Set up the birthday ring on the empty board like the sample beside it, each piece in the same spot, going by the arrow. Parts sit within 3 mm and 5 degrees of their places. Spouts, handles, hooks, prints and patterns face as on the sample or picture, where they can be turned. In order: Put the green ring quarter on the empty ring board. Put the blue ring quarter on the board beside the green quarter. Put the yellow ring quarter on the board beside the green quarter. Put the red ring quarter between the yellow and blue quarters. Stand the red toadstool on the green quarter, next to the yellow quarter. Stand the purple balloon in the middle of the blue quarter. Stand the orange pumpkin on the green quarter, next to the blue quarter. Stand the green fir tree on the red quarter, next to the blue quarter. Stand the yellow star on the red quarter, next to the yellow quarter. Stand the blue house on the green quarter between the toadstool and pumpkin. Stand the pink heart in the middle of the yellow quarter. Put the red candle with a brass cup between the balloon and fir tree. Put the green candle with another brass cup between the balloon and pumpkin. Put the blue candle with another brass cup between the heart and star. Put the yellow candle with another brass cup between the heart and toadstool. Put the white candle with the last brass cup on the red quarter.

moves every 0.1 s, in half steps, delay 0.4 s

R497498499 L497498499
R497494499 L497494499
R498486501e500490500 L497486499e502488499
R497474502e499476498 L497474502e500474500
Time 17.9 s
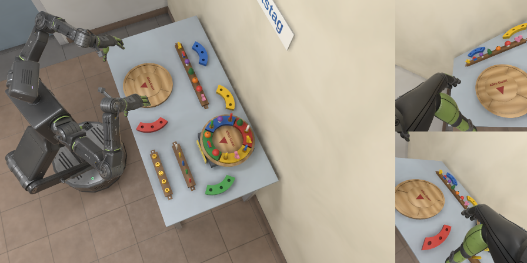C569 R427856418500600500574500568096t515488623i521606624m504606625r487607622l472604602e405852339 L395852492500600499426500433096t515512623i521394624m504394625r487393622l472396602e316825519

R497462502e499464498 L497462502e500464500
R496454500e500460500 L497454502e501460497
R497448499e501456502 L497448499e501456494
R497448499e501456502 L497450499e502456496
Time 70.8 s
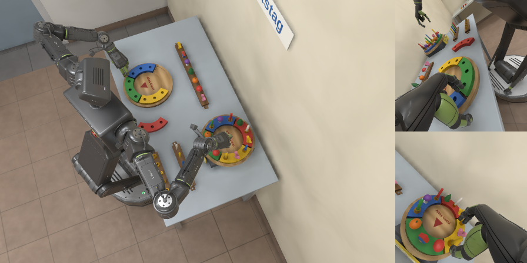C569 R531869376504600504583495555060t515509625i524584626m506584625r490540566l479539560e474810292 L393909502503600499430503572060t514491624i524416625m506415625r490460567l479461560e314826505

L537496487500502500500
L551494480
L566492473500502500500
L583490463500504500500
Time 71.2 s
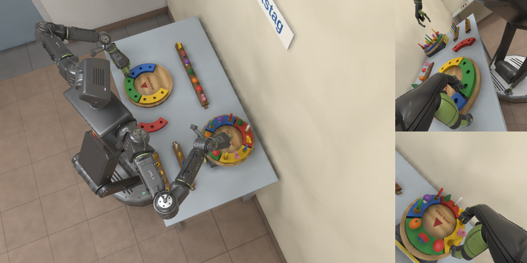C569 R531869376504600504583495555060t515509625i524584626m506584625r490540566l479539560e474810292 L396909501503600499430503572061t515491624i524415625m506415625r490460567l479461560e315827506

L600490452500508500500
L609488440500510500500e601524546
L606486432500510500500e613522538
L593486419500512500500e612514529
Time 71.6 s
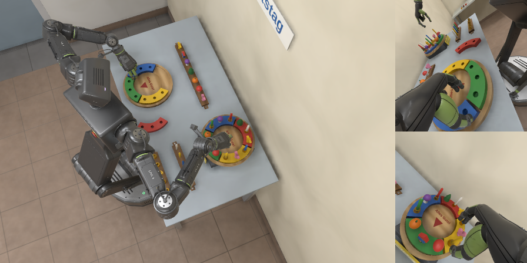C569 R531869376504600504583495555060t515509625i524584626m506584625r490540566l479539560e474810292 L408907496503600499431503573062t515491624i524415625m506415625r490460567l479461560e322830511

L581486407501516497500
L563486393501518497500
L548486383500520500500
L527488380500522500500
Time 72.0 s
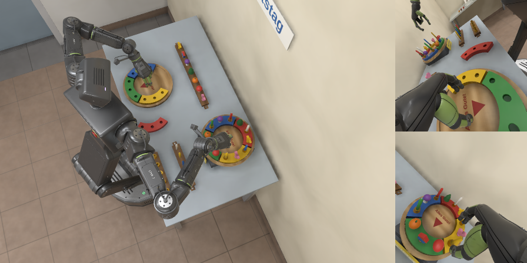C569 R531869376504600504583495555060t515509625i524584626m506584625r490540566l479539560e474810292 L431905482502600498437502578062t515491624i524415625m506415625r490460567l479461560e344836519

L512492375499522498500e601512485
L498502374499522498500e597516478
L490508377500522500500
L484516395500520500500
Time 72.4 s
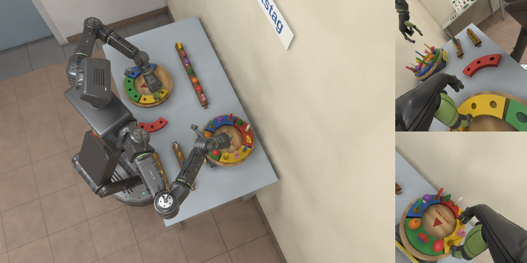C569 R531869375504600504583495555060t515509625i524584626m506584625r490540566l479539560e474810292 L444902458502600499449502586062t515491624i524415625m506414625r490460567l479461560e369839522

L486524412499518498500
L488530439497514499500
L491532459498508501500
L492530476500504500500
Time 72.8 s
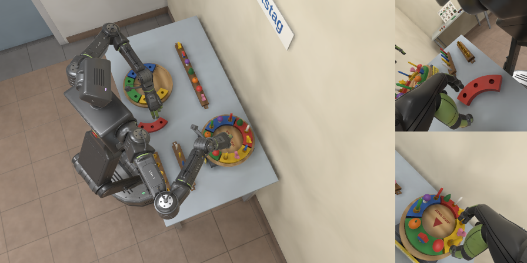C569 R531869375504600504583495555060t515509625i524584626m506584625r490540566l479539560e474810292 L443904430501600499464502593062t515491624i524415625m506414625r490460567l479461560e391843516

L495528489
L498524497
L497518499
hold
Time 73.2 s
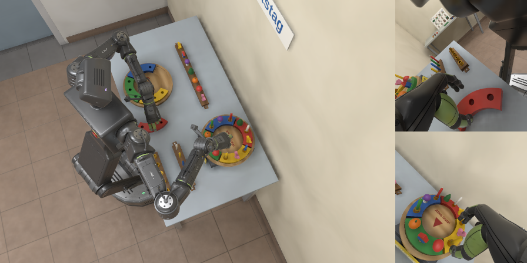C569 R531869375504600504583495555060t515509625i524584626m506584625r490540566l479539560e474810293 L442910418501600498473502596062t515491624i524415625m506414625r490460567l479461560e401850509

hold
L498498501
L498498501500502500500
hold
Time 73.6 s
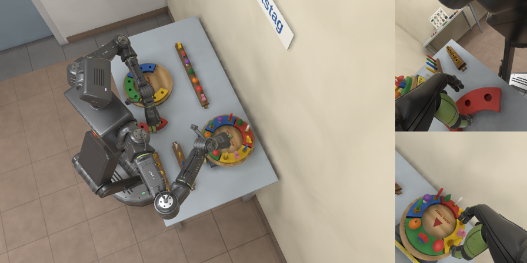C569 R531869376504600504583495555060t515509625i524584626m506584625r490540566l479539560e474810293 L441915417501600498473502596062t515491624i524415625m506414625r490460567l479461560e401854507

hold
hold
hold
hold
hold
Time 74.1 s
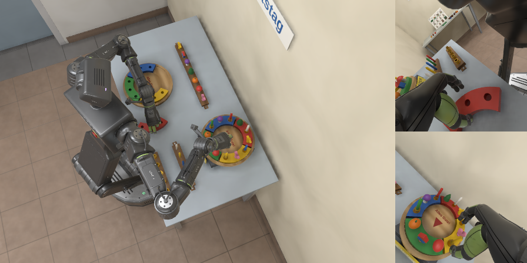C569 R531869375504600504583495555060t515509625i524584626m506584625r490540566l479539560e474810292 L441915417501600498474502596062t515491624i524415625m506414625r490460567l479461560e402854507

hold
L496506500
L495514503499498498500
L495518503
L497518502
L498518501
L500514500
L497506499
hold
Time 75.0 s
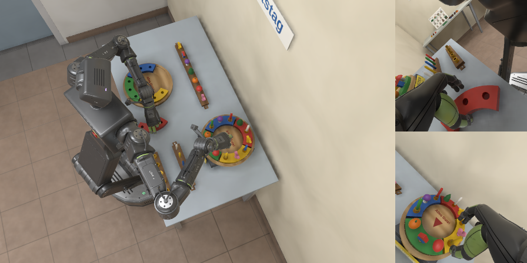C569 R531869375504600504583495555060t515509625i524584626m506584625r490540566l479539560e474810292 L441918417501600498473503596062t515491624i524415625m506414625r490460567l479461560e400856507

hold
hold
Lt500488500i500512500m500512500
Lt500495500i500502500m500502500r500500499
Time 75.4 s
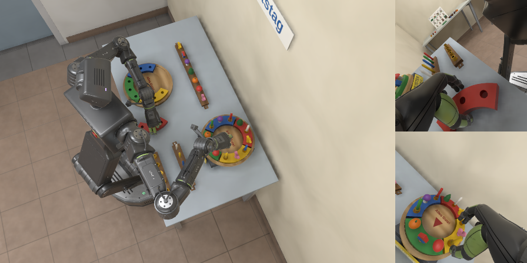C569 R531869375504600504583495555060t515509625i524584626m506584625r490540566l479539560e474810292 L441921417501600498473503596062t515491624i524415625m506414625r490460567l479461560e400857507

Li500503500m500503500
Lt500497500i500505500m500505500
Li500505500m500505500
Li500505500m500506500
Lm500502499
